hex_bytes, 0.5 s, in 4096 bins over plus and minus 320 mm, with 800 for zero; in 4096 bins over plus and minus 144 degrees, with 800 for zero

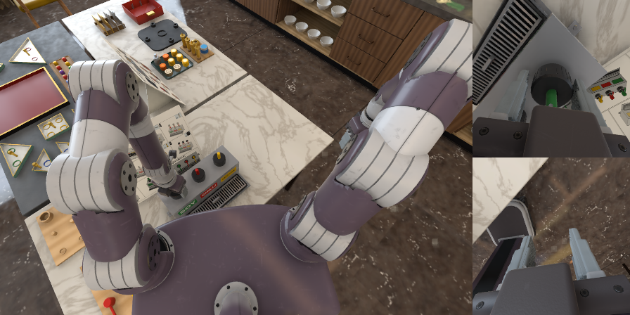R 393 632 388, 0 100 -1, 99 0 16, 48. L -225 773 263, 0 100 -1, -96 0 28, 59. Base. Camera 1701, 0 89 46, 100 0 0

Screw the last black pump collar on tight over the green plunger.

8008008008008008007BF8007FF7FE8028018215E3800800800
